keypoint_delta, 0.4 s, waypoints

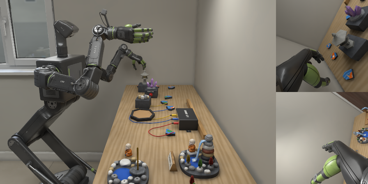R 31 43 1303, 89 -15 43, 46 23 -86, 96, tips 15 -12 123, 21 106 124, 4 106 125, -13 107 122, -28 104 102. L 10 410 2200, 23 93 28, -94 14 33, 58, tips 15 -10 124, 24 -83 125, 6 -83 125, -10 -40 66, -22 -39 60. Base. Camera 579, 0 27 96, 100 1 0

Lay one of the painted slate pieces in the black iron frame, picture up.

R500500499500500501500501501 L516562521487504465451520477t501483499i500510500m500509499r500500499l501500499 B500500500
